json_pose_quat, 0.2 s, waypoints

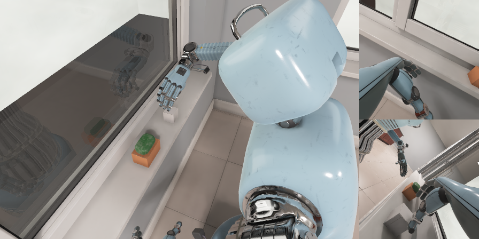R 548 -326 94, 24 29 -93, -9 96 28, 83, tips 16 39 127, 25 139 127, 6 139 127, -11 140 122, -28 143 106. L 387 130 -4, 26 -81 -53, -86 -45 25, 108, tips 16 -23 126, 25 -155 127, 7 -155 127, -11 -156 122, -28 -156 103. Camera 220 337 740, 28 -64 -71, -92 -40 -1
{"right": {"position": [0.548, -0.326, 0.094], "rotation": [0.126, -0.029, 0.981, 0.144], "gripper": 0.083, "thumb": [0.016, 0.039, 0.127], "index": [0.025, 0.139, 0.127], "middle": [0.006, 0.139, 0.127], "ring": [-0.011, 0.140, 0.122], "little": [-0.028, 0.143, 0.106]}, "left": {"position": [0.387, 0.130, -0.004], "rotation": [0.340, 0.777, -0.402, 0.346], "gripper": 0.108, "thumb": [0.016, -0.023, 0.126], "index": [0.025, -0.155, 0.127], "middle": [0.007, -0.155, 0.127], "ring": [-0.011, -0.156, 0.122], "little": [-0.028, -0.156, 0.103]}}

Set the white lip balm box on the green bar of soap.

{"right": {"position": [0.549, -0.326, 0.092], "rotation": [0.128, -0.029, 0.981, 0.146], "index": [0.025, 0.138, 0.127], "middle": [0.006, 0.140, 0.127]}, "left": {"position": [0.386, 0.130, -0.010], "rotation": [0.340, 0.778, -0.402, 0.343]}}
